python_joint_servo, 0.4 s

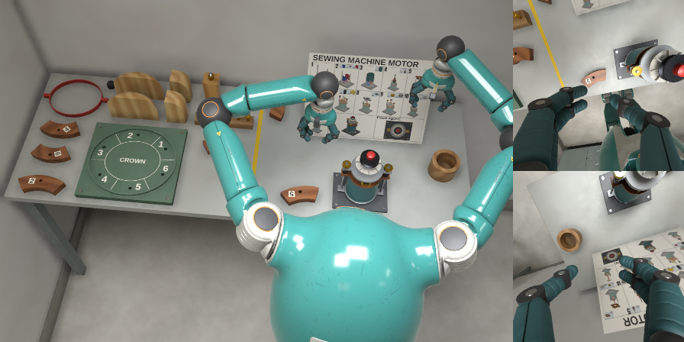R joints 109 59 -71 76 102 -101 -34, 556 -216 308, 0 0 -100, 24 97 0, 60, tips 0 -39 146, 12 38 147, -12 38 147. L joints 106 57 -62 111 -74 101 -25, 406 109 295, 1 1 -100, -25 -97 -1, 31, tips 0 24 145, 12 -24 146, -12 -24 146. Torso joints 459. Base. Camera -573 157 1668, 52 7 -85, 12 -99 -1
right.servo_j([1.901, 1.025, -1.245, 1.320, 1.773, -1.769, -0.588])
right.gripper.move(0.060)
right.move_thumb(0.000, -0.039, 0.146)
right.move_index(0.012, 0.038, 0.147)
right.move_middle(-0.012, 0.038, 0.147)
left.servo_j([1.853, 1.001, -1.077, 1.938, -1.284, 1.760, -0.432])
left.gripper.move(0.031)
left.move_thumb(0.000, 0.024, 0.145)
left.move_index(0.012, -0.024, 0.146)
left.move_middle(-0.012, -0.024, 0.146)
torso.move(0.459)
base.move(0.000, 0.000, 0.000)

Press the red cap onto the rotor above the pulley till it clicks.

right.servo_j([1.895, 1.021, -1.247, 1.315, 1.772, -1.766, -0.592])
right.move_thumb(0.000, -0.039, 0.145)
left.servo_j([1.763, 1.239, -1.018, 1.988, -1.257, 1.792, -0.624])
torso.move(0.460)
